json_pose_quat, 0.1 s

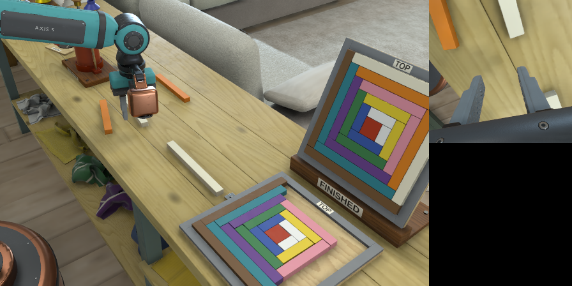R 608 -60 75, -6 0 -100, 99 -12 -6, 43. Base. Camera 329 -1047 719, 37 71 -60, 88 -47 -1
{"arm": {"position": [0.608, -0.060, 0.075], "rotation": [0.020, -0.749, -0.662, 0.023], "gripper": 0.043}, "base": [0.000, 0.000, 0.000]}

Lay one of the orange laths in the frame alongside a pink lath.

{"arm": {"position": [0.583, 0.004, 0.070], "rotation": [0.016, -0.757, -0.653, 0.012]}}
